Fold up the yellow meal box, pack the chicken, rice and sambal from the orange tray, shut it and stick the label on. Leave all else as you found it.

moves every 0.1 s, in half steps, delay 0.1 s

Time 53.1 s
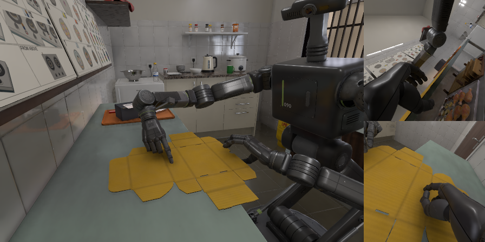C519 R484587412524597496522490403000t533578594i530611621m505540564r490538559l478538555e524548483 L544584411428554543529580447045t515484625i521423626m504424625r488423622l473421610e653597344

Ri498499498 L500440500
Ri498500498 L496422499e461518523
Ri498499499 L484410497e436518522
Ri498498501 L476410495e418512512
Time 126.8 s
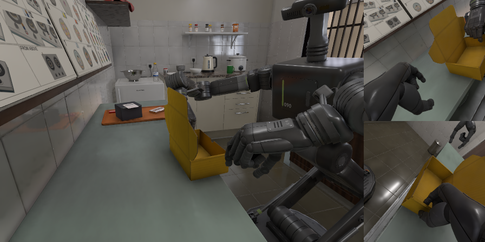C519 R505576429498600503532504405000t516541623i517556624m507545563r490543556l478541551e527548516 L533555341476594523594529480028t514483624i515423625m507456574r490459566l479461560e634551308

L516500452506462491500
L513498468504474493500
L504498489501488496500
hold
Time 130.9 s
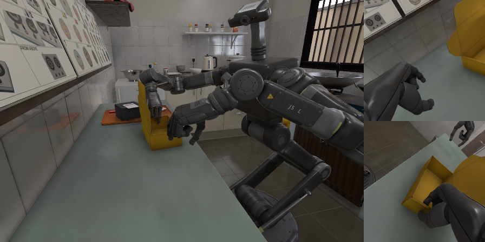C519 R470576476499600503531504405000t516538623i516559625m507545563r490543556l478541551e492548563 L500555379476595521597524503028t514483624i515423625m507456574r490459566l479461560e605547353

Rt499488501i499510501m500499507r500499504l500499503
Rt499489501i499507501m500500505l501497504
Ri499503501m499500506r500499506l501499505
Rm499500505
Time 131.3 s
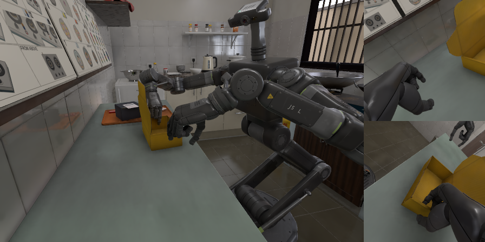C519 R470576476499600503531504405013t515527624i516568626m507544568r490542559l478540554e492548563 L500555379476595521597524503028t514483624i515423625m507456574r490459566l479461560e605547353

Rm500500505r500499505
Rt500499500m500500502r500500502l500500502
Ri500500499m500500503r500500502l500500502
hold
Rm500501503
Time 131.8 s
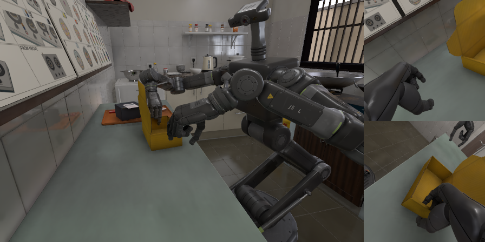C519 R470576476498600503531504405016t515525624i515569625m506543573r490540565l479539559e492548563 L500555379476595521597524503028t514483624i515423625m507456574r490459566l479461560e605547353

R504488503m500501503
R507464506
R510440510m500500501
R510428520m500500499
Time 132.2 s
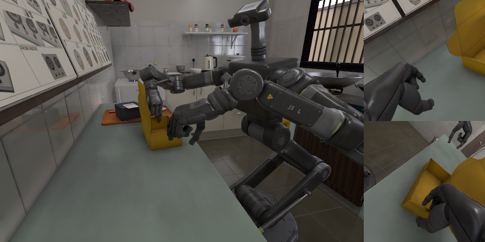C519 R471571476499600503531504405017t515524624i515569625m506544576r490540566l479539559e491546563 L500556379476595521597524503028t514483624i515423625m507456574r490459566l479461560e605547353

R502434539t500494500i499506500
R490452569t500489500i499511500
R479468592t500484500i500516500
R475476601t500483500i500516500
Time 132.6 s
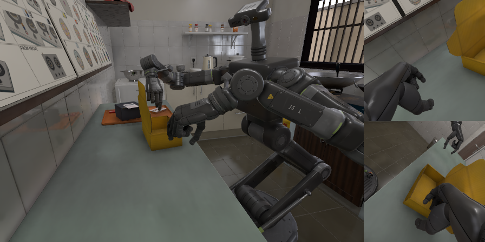C519 R470559486498600503531504405028t515518624i515577625m506544575r490540566l479539559e492541567 L500555379476595521597524503028t514483624i515423625m507456574r490459566l479461560e605547353

R472476598500506502500e528482563
R470474596500516510500i500506500
R467470591499524516500
R467470589499528516500
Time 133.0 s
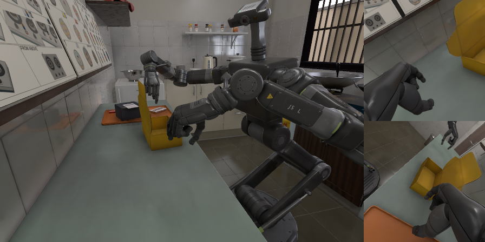C519 R464554506494600503524504403049t515503624i515590625m506544575r490540566l479539559e498538581 L500555379476595521597524503028t514483624i515423625m507456574r490459566l479461560e605547353

R468472587499528516500
R465472589498528518500
R465470589498528518500
R468472587498528518500
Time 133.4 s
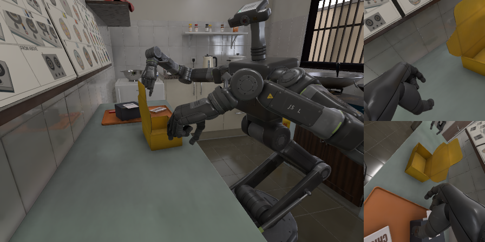C519 R456549524483598504504504400049t515503624i515591625m506544575r490540566l479539559e507535593 L500555379476595521597524503028t514483624i515423625m507456574r490459566l479461560e605547353

R468470587496528518500
R468470587498528518500
R469472581499526516500
R474478568499522514500
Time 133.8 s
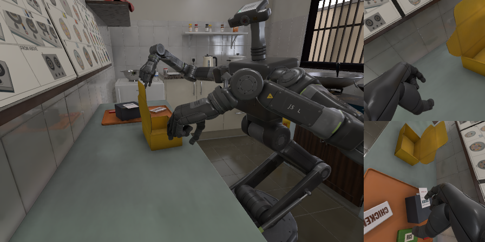C519 R449543543471596507483502401049t515503624i515591625m506544575r490540566l479539559e516533602 L500555379476595521597524503028t514483624i515423625m507456574r490459566l479461560e605547353

R482484549500516510500
R493490523
R501496506500502502500
hold
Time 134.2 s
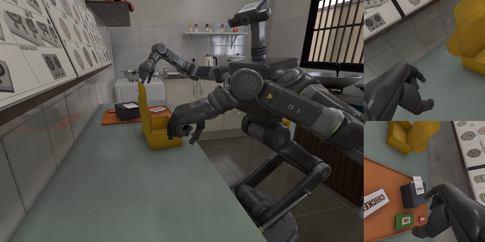C519 R445540551467594509474500403049t515503624i515591625m506544575r490540566l479539559e521531606 L500555379476595521597524503028t514483624i515423625m507456574r490459566l479461560e605547353

hold
R517508497501486496500e504494503
R531520496503472495500
R537526497504464493500
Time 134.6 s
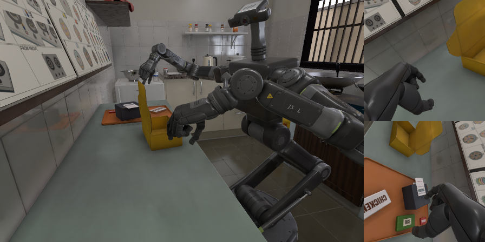C519 R447542551468594507480501402049t515503624i515591625m506544575r490540566l479539559e522531607 L500555379476595521597524503028t514483624i515423625m507456574r490459566l479461560e605547353

R540528496502462490500
R538526495502462490500
R538528495504462493500
R533528497504462493500
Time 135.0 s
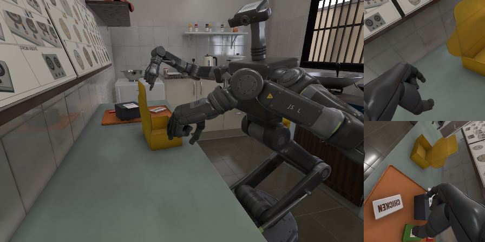C519 R455548550472596501507503400049t515503624i515591625m506544575r490540566l479539559e523531607 L500555379476595521597524503028t514483624i515423625m507456574r490459566l479461560e605547353

R529530498502462490500
R523530497502464490500
R517530497504464493500
R511530498504464493500
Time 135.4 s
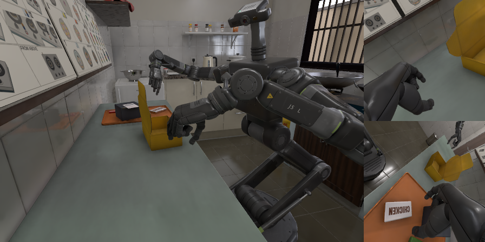C519 R460554549478597496533504406049t515503624i515591625m506544575r490540566l479539559e522533606 L500555379476595521597524503028t514483624i515423625m507456574r490459566l479461560e605547353

R508530500504462491500
R506530501504462491500
R502530500504464493500
R500532500504464493500
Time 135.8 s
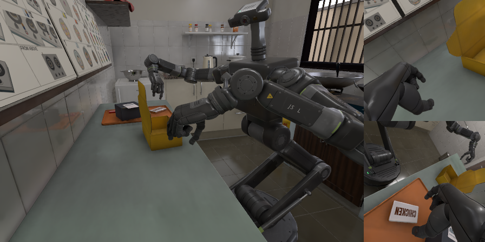C519 R462561549485599493557503418049t515503624i515591625m506544575r490540566l479539559e516536602 L500555379476595521597524503028t514483624i515423625m507456574r490459566l479461560e605547353

R500532500504462493500e469510471
R500532500504462493500e468506469
R500528500504466493500e473502472
R502518500503478495500
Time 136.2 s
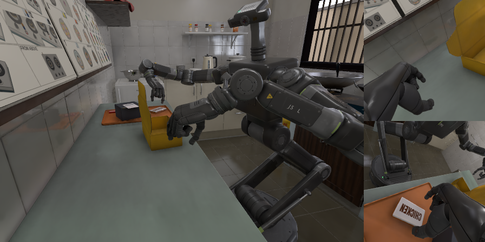C519 R461568549493599492577501436049t515503624i515591625m506544575r490540566l479539559e510539596 L500555379476595521597524503028t514483624i515423625m507456574r490459566l479461560e605547353

R502506500
hold
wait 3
R500498498
hold
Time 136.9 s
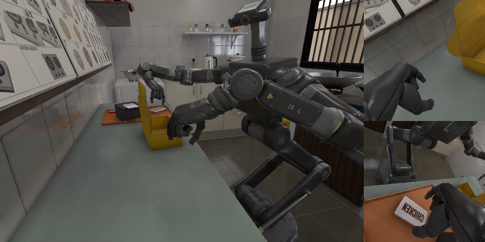C519 R462570549495600493581500441049t515503624i515591625m506544575r490540566l479539559e508539594 L500555379476595521597524503028t514483624i515423625m507456574r490459566l479461560e605547353

hold
hold
R504514501
R506532501
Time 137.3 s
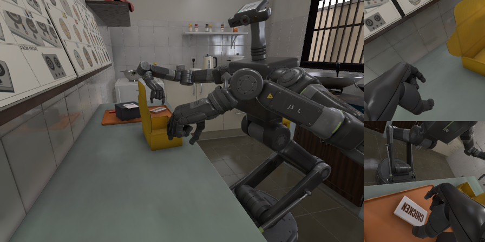C519 R461570548495600493581500441049t515503624i515591625m506544575r490540566l479539559e508539594 L500555379476595521597524503028t514483624i515423625m507456574r490459566l479461560e605547353

R506538501
R502536500
R502532500
R502528500
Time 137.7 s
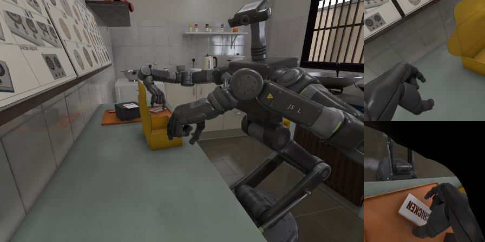C519 R462578548495600493581500441049t515503624i515591625m506544575r490540566l479539559e509541595 L500555379476595521597524503028t514483624i515423625m507456574r490459566l479461560e605547353

R502516500
hold
hold
Rt500503500i500496500
Rt500508500i500491500
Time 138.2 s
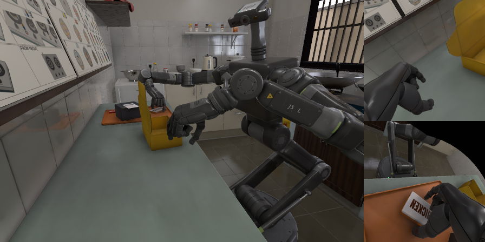C519 R462581548495600493581500441049t515503624i515591625m506544575r490540566l479539559e510543595 L500555379476595521597524503028t514483624i515423625m507456574r490459566l479461560e605547353

Rt500512500i500487500
Rt500511500i500487500
Rt500505500i500495500
Rt500501500
Rt501506500i501494500m500500498r500500498l500500499
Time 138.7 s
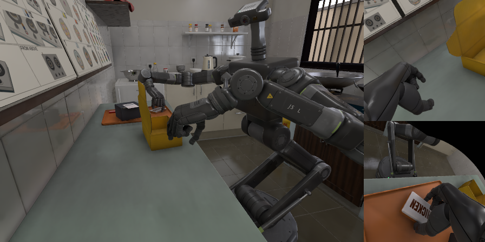C519 R462581548495600493581500441036t515511625i515580625m506544575r490540566l479539559e510543595 L500555379476595521597524503028t514483624i515423625m507456574r490459566l479461560e605547353

Rt501510499i501489499m500500497r500500497l501500497
R502492500t501511499m500500497
R502468500t500512499i501487499m500500497r500500497
R502438500500502500500t500512499i501487498m500500497r500500497l501500498
R502412500m500500497l500500498e490464498
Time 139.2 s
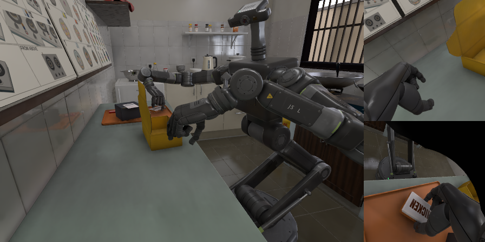C519 R462577548495600493581500441034t515512624i515579626m506544571r490540562l479539557e509542595 L500555379476595521597524503028t514483624i515423625m507456574r490459566l479461560e605547353

R503398496500502500500m500500497r500500497l500500498e492444500
R505396485500504500500m500500497r500500497l500500498e489442496
R506410469500506500500
R510446433500512500500m500500497r500501497l500501498
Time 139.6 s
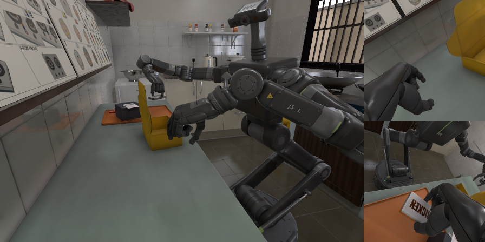C519 R462558546495600493579500439034t515512625i515578625m506544567r491540559l479539554e508533594 L500555379476595521597524503028t514483624i515423625m507456574r490459566l479461560e605547353

R514482401500516502500
R517506385500518500500
R517510385498520500500m500501498r499501499l500501499e477504471
R517512385498520502500
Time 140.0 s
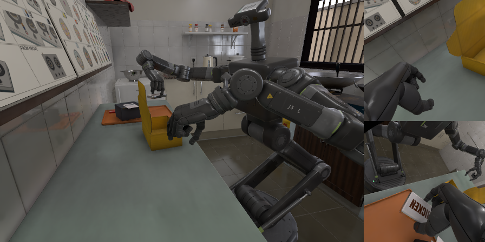C519 R465554526494600494572501431034t515512625i515578625m506544565r491541557l479540552e503532589 L500555379476595521597524503028t514483624i515423625m507456574r490459566l479461560e605547353

R520512384498520502500
R520512384498518502500r500502499l500501499
R520512384498518502500
R522510384498518502500
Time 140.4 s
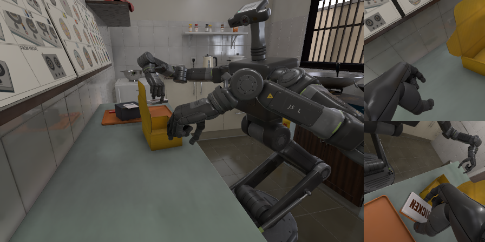C519 R468557502492600495562501422035t515512625i515578625m506545563r490542556l478542551e498533581 L500555379476595521597524503028t514483624i515423625m507456574r490459566l479461560e605547353

R526508385498518502500
R528506385498518502500
R528506385498518502500
R528506385498518502500e476496426
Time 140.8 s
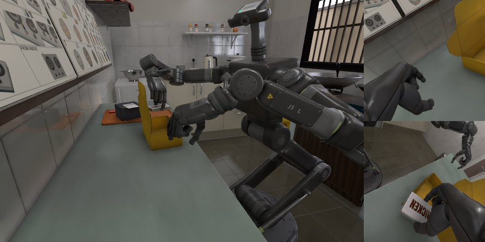C519 R473559479491600496552501414035t515512625i515578625m506545563r490543556l478542551e491535568 L500555379476595521597524503028t514483624i515423625m507456574r490459566l479461560e605547353

R530506386498518502500e479494422
R529504388498518502500e482492419
R527506389498516502500e487494416
R523504400498514502500
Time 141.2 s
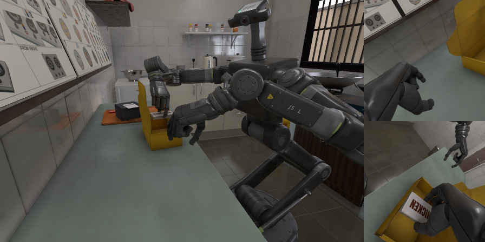C519 R479561455490599497540501409035t515512625i515578625m506545563r490543556l478542551e487534552 L500556379476595521597524503028t514483624i515423625m507456574r490459566l479461560e605547353

R521502419498512502500
R512500453498508502500
R505498485498504502500
hold
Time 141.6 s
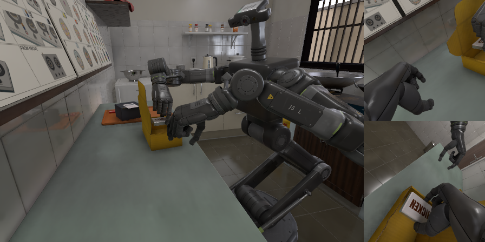C519 R482562440490599497534500406035t515512625i515578625m506545563r490543556l478542551e486533538 L500556379476595521597524503028t514483624i515423625m507456574r490459566l479461560e605547353

hold
hold
hold
R492520498
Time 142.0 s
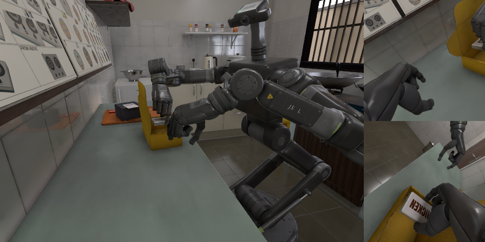C519 R482562440489599496534500406035t515512625i515578625m506545563r490543556l478542551e486533538 L500555379476595521597524503028t514483624i515423625m507456574r490459566l479461560e605547353

R483542494
R485558495
R492558498
R500554502
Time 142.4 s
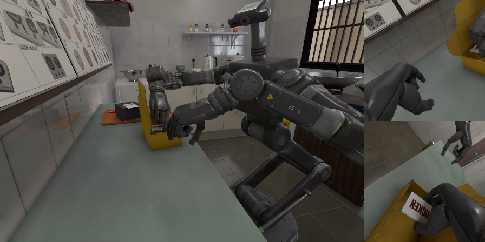C519 R479571439490599496534500406035t515512625i515578625m506545563r490543556l478542551e486537537 L500556379476595521597524503028t514483624i515423625m507456574r490459566l479461560e605547353

R502546502e504520503
R502534502
R500524502t500509499i501491499
Rt500503500i500497500
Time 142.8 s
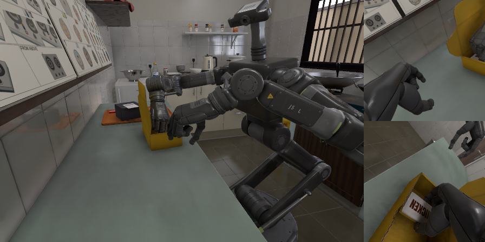C519 R479580439489599496534500406035t515512625i515578625m506545563r490543556l478542551e487542538 L500555379476595521597524503028t514483624i515423625m507456574r490459566l479461560e605547353

R502502502t500499500i500501500
Rt500499500i500501500
Rt500498500i500502500
Rt500498500i500502500
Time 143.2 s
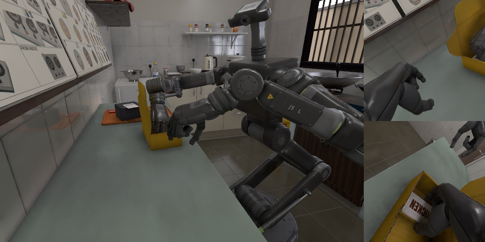C519 R479581439489599496534500406038t515510625i515580625m506545563r490543556l478542551e487543538 L500555379476595521597524503028t514483624i515423625m507456574r490459566l479461560e605547353

Rt500495500i500507500m500500502r500499501l500499501
Rt500495500i500507500m500499505r500499502
Rt500498500m500500506r500498506l501498505
Rm500500506r500499504l501499503
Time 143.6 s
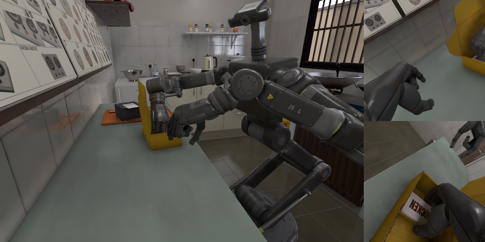C519 R479581439489599496534500406045t515505625i515587625m506544566r490542557l478541552e487543538 L500555379476595521597524503028t514483624i515423625m507456574r490459566l479461560e605547353

R502492502m500500506r500497504l501498506
R505466503m500499505r500499505
R509436506l500499504
R513412509
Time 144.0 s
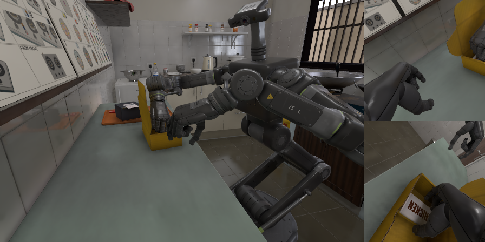C519 R479577439489599496534500406045t515506625i515588625m506544573r490540563l479539558e487542538 L500556379476595521597524503028t514483624i515423625m507456574r490459566l479461560e605547353

R513408517500502502500r500500502
R502426547r500500501e497460536
R490454580499502504500t500501500i500499500e502476570
R479476604t500503500i500496500e510494592
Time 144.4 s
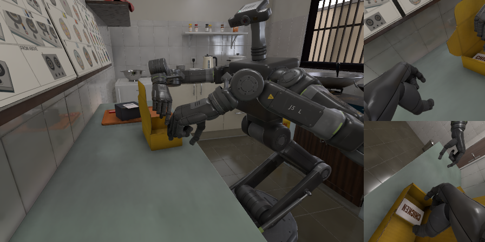C519 R480561445488599496533500405045t515506625i515588625m506543574r490540566l478539559e486533541 L500556379476595521597524503028t514483624i515423625m507456574r490459566l479461560e605547353

R477490610497502504500t500501500i500499500e517504597
R477496612499502504500t500503500i500496500
R477496612499502504500t500499500i500502500
R477494610499502504500
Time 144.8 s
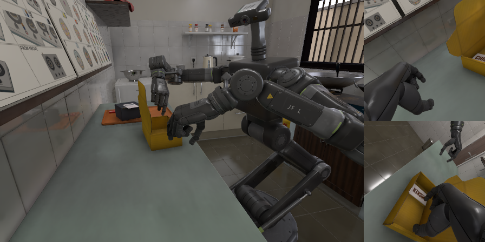C519 R476559468484599495531500405041t515508625i515585625m506543574r490540566l478539559e489533561 L500555379476595521597524503028t514483624i515423625m507456574r490459566l479461560e605547353

R475496611499502504500
R473496611499500504500
R467494610499500504500e544494576
R460494604499502504500
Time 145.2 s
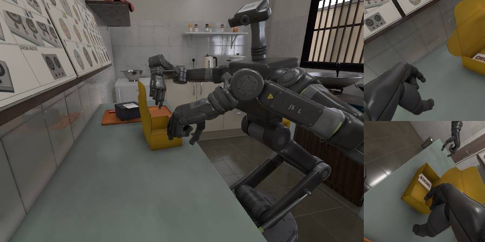C519 R470558490481598493531500405043t515507625i515587625m506543574r490540566l478539559e497535580 L500555379476595521597524503028t514483624i515423625m507456574r490459566l479461560e605547353

R451492600501502504500
R445492599501502504500
R442492594499502504500
R438490593499502504500
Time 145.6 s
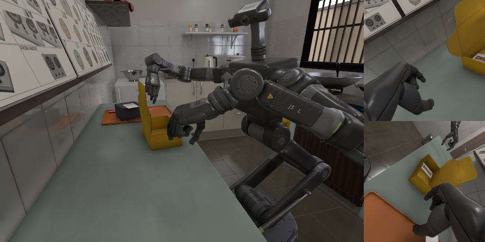C519 R459557511478597493529500404043t515507625i515587625m506543574r490540566l478539559e505534591 L500555379476595521597524503028t514483624i515423625m507456574r490459566l479461560e605547353

R436490593499502504500
R438490593499502504500e508488510
R438492591499504506500
R438490591501504506500
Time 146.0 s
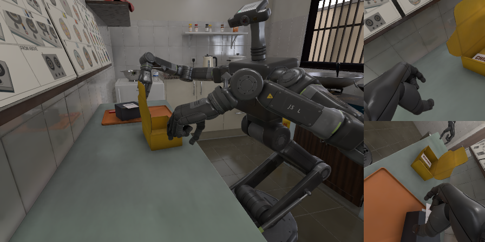C519 R446555530476597492528499404043t515507625i515587625m506543574r490540566l478539559e508533595 L500555379476595521597524503028t514483624i515423625m507456574r490459566l479461560e605547353

R438492591501502506500
R439494589
R444504584499502504500
R456532564501502504500
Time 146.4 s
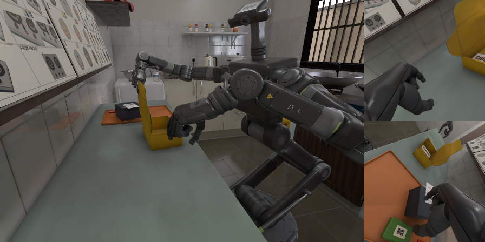C519 R433554549473596491527499404044t515507625i515587625m506543574r490540566l478539559e507531593 L500555379476595521597524503028t514483624i515423625m507456574r490459566l479461560e605547353

R473560541501502504500
R490572518e507520506
R499564506e511520508
R502538498e507512506
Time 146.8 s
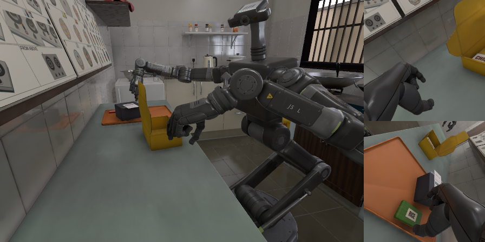C519 R428567557471595492526499403044t515507625i515587625m506543574r490540566l478539559e506534592 L500555379476595521597524503028t514483624i515423625m507456574r490459566l479461560e605547353

hold
hold
hold
hold
R502518498
